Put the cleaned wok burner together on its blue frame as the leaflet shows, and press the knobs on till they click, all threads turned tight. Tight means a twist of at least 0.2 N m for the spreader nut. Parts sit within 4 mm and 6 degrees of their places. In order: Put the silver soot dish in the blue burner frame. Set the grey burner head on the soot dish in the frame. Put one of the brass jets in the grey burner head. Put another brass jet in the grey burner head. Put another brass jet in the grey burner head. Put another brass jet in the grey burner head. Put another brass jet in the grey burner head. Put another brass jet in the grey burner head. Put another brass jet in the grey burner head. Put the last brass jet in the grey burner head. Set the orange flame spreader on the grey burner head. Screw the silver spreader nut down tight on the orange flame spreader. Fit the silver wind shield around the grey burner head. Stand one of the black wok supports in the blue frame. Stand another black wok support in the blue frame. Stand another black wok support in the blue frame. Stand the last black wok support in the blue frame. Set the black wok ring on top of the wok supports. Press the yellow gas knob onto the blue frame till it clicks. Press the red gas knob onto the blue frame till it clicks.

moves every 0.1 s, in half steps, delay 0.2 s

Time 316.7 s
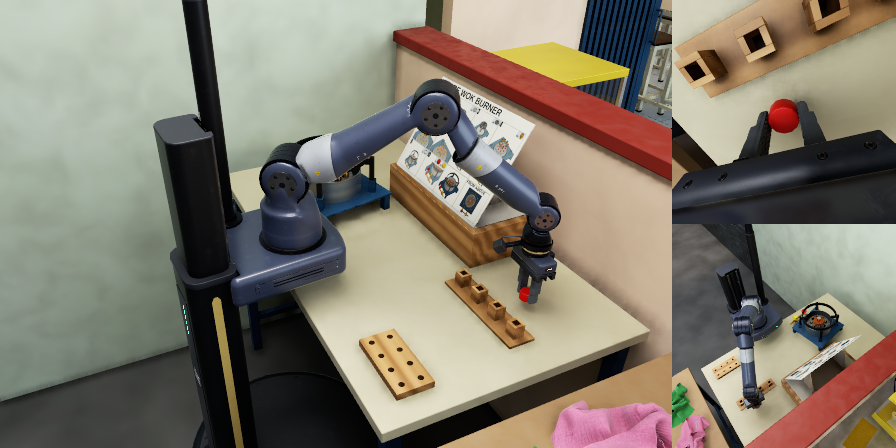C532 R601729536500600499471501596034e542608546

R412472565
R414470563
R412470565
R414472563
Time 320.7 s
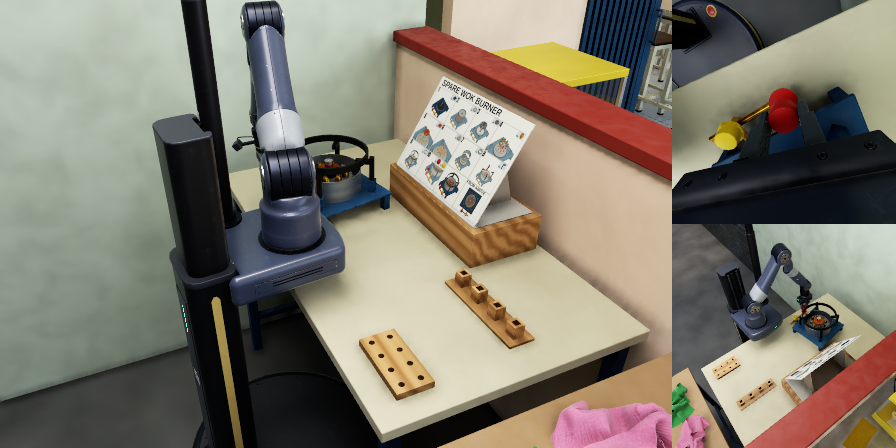C532 R442721653500600500469501595034e452588615

hold
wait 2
R502498496
R504498496
hold
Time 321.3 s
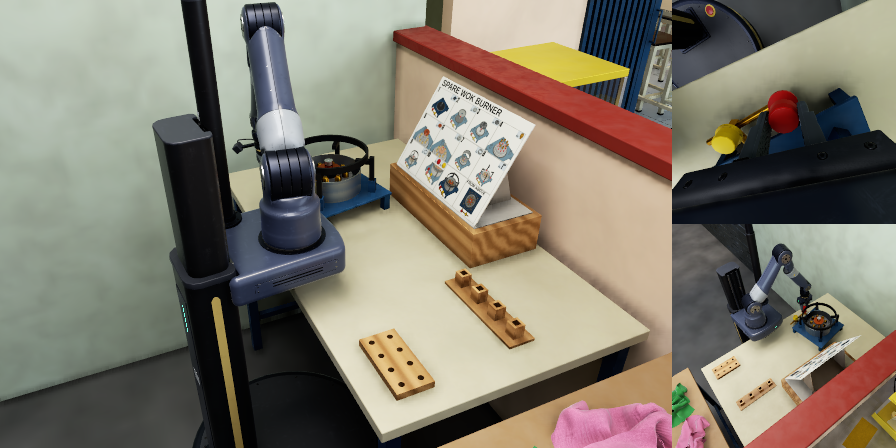C532 R442721653500600500469500595034e452588615

hold
hold
R500506498
R498512498
R498514500
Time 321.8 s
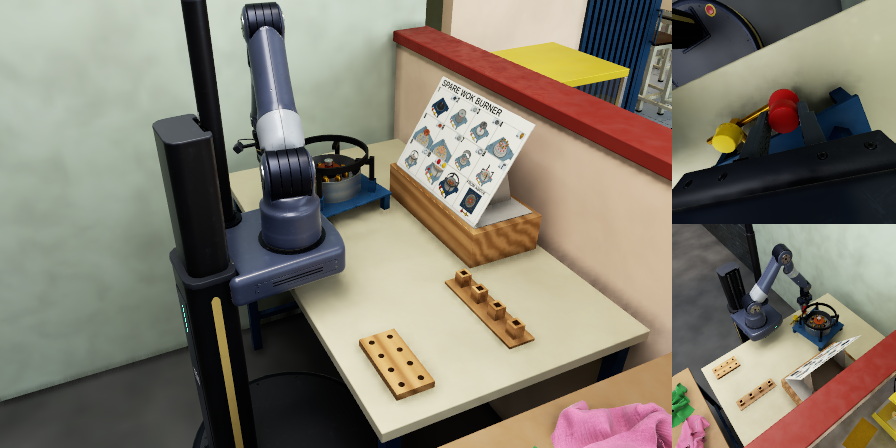C532 R443722653500600500469501595034e452589615

R500516500
R502516498
R502516498
R500516498
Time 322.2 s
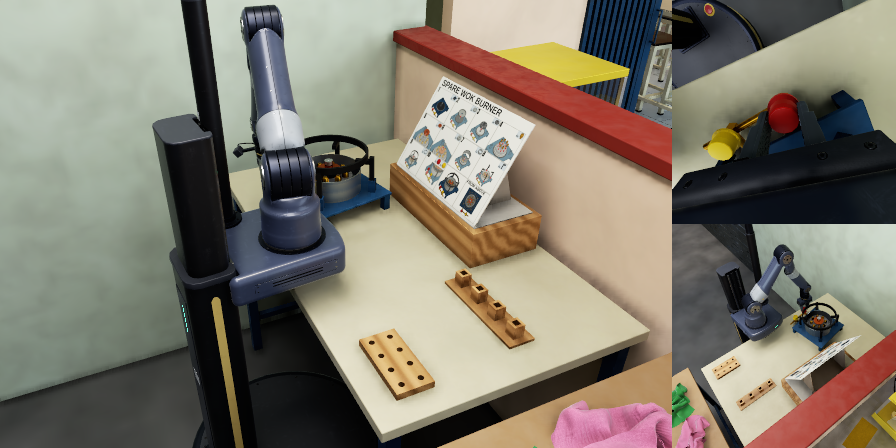C532 R442725653500600500469500595034e451591617

R500516498
R500518498
hold
hold
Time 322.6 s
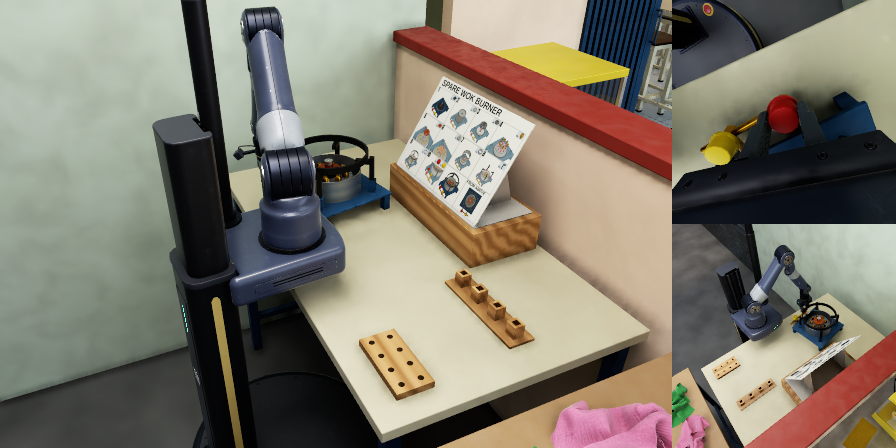C532 R442726653500600500469500595034e451592618

R500510498
R500504498
R500498498
R500494498
R500492498
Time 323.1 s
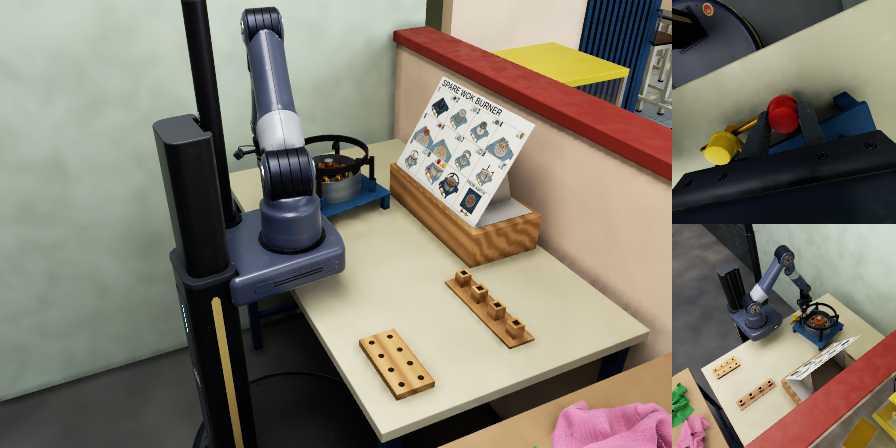C532 R442726653500600500469500595034e451592618

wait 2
R500492500500498500512
hold
R500492500500500500500
hold
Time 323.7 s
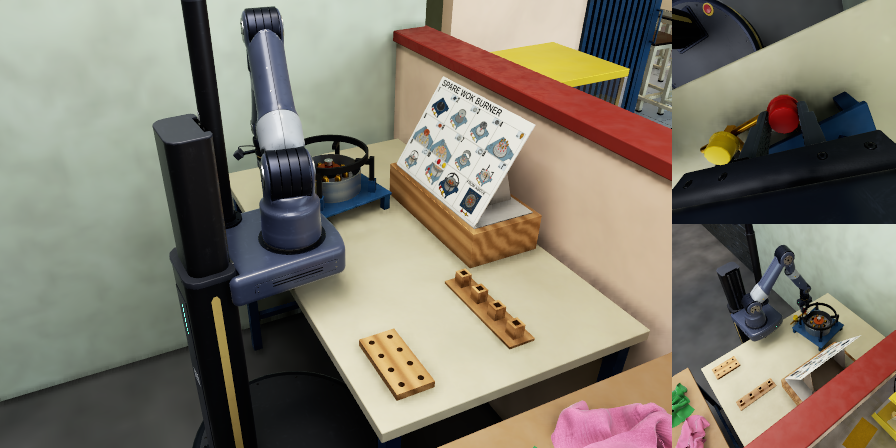C532 R442725654500600500468500595043e451591618

hold
hold
hold
R502480498
R500458494500500500504
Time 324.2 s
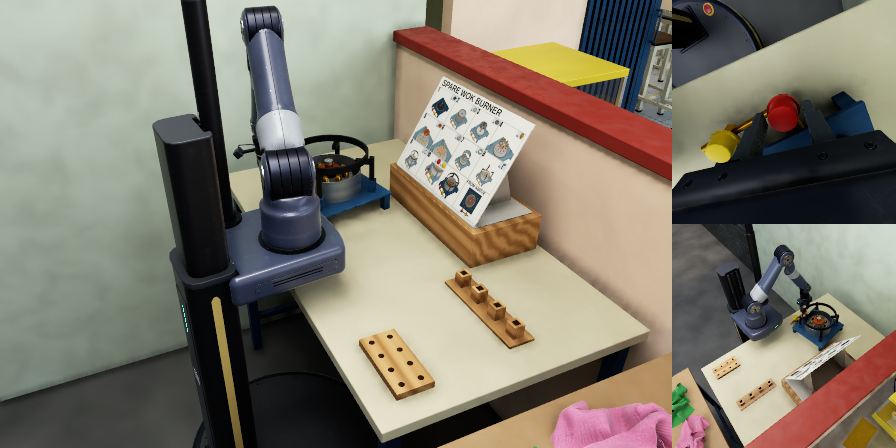C532 R442725653500600500469500595046e451591618

R489444479
R474438464500500500507
R457438447
R448440431500500500507
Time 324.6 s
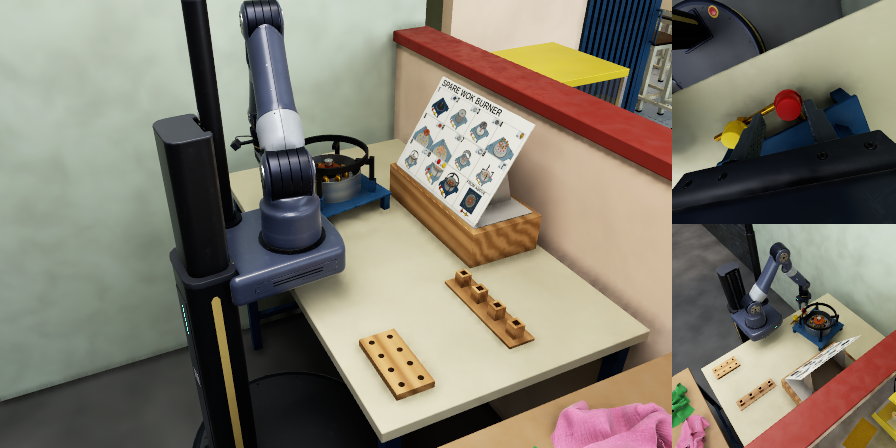C532 R440714650500600500469500595057e451583608

R443442422
R445446424500500500507
R443446422
R443448422498500502506
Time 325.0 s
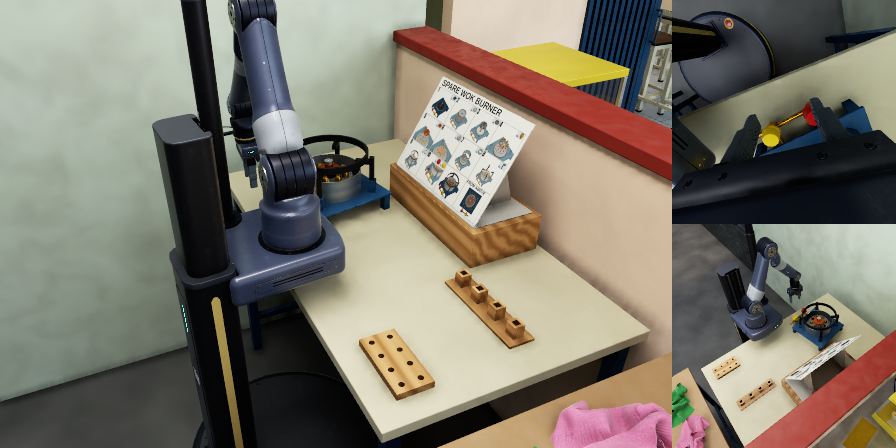C532 R428702634501600501469500595071e449574590

R445450424
R448458431498500500503
R461476447
R474492464
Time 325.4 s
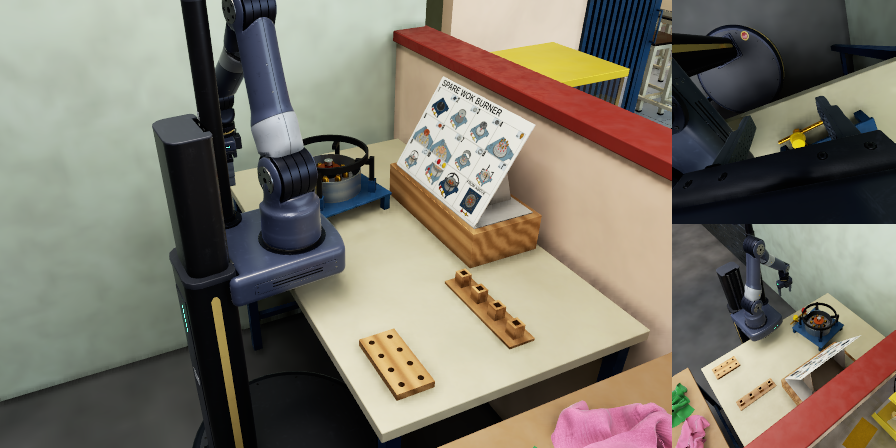C532 R414691617501600500468500595080e451569575

R489498483
R498500494
R500500498500500502500
hold
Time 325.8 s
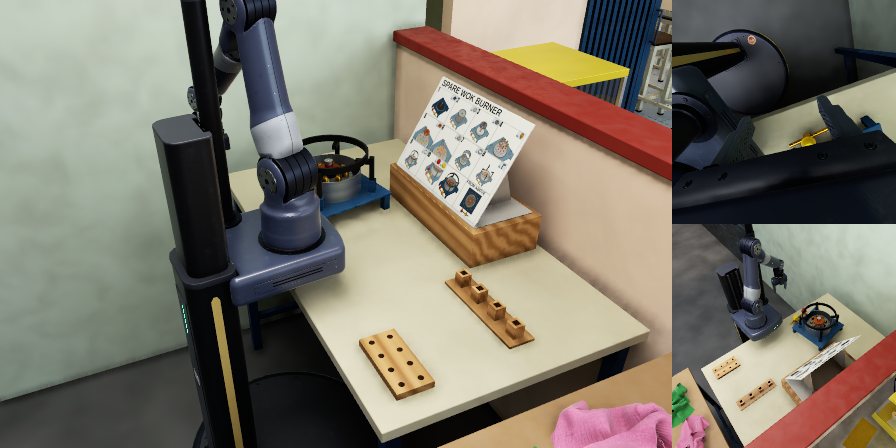C532 R412690613500600499468501595080e450569573

hold
hold
hold
hold
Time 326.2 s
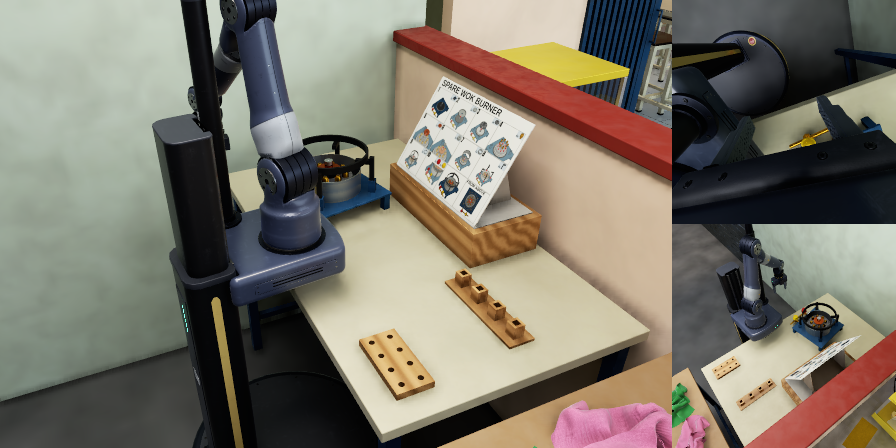C532 R412690613500600500468500595080e450569573

hold
hold
R502498498
hold
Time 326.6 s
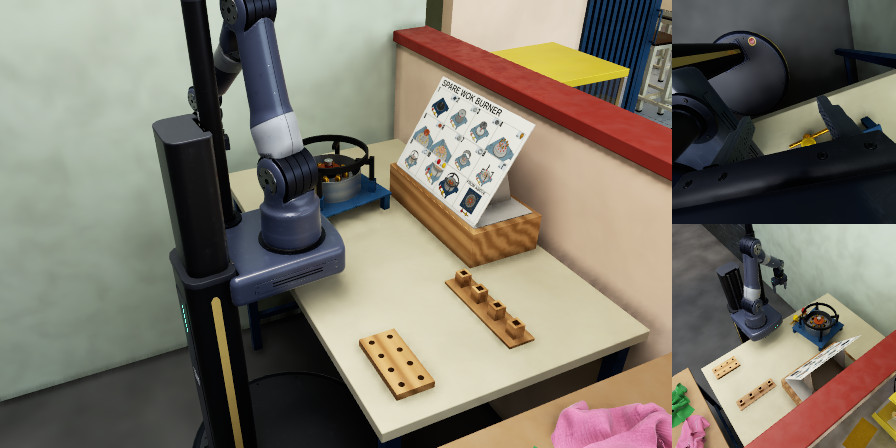C532 R412690613500600500468500595080e450569573

hold
hold
hold
hold
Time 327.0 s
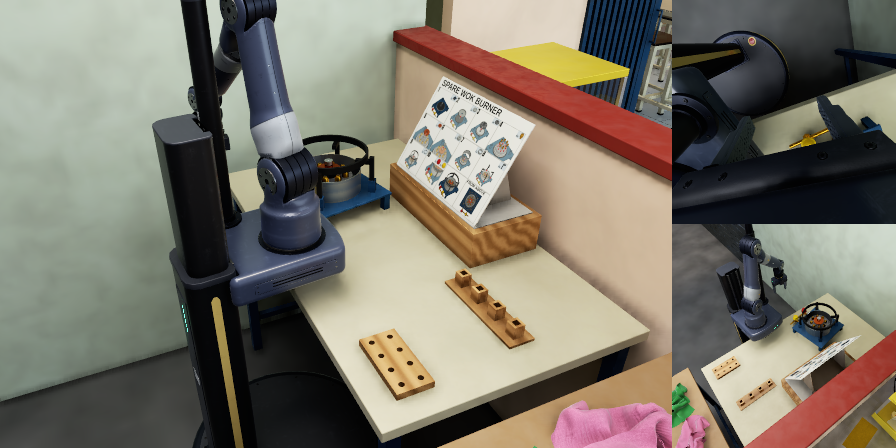C532 R412690613500600500468500595080e450569573

done
